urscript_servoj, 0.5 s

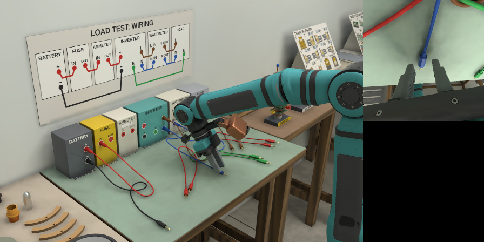R joints 11 1 114 -7 95 168, 512 -118 26, -52 -2 -86, 4 -100 0, 31. Camera 106 1005 742, 40 -82 -42, -90 -44 0
servoj([0.1964, 0.0243, 1.9880, -0.1252, 1.6565, 2.9267])
rq_move(184)

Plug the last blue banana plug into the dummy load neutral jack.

servoj([0.1986, 0.0267, 2.0018, -0.1217, 1.6358, 2.9244])
rq_move(245)
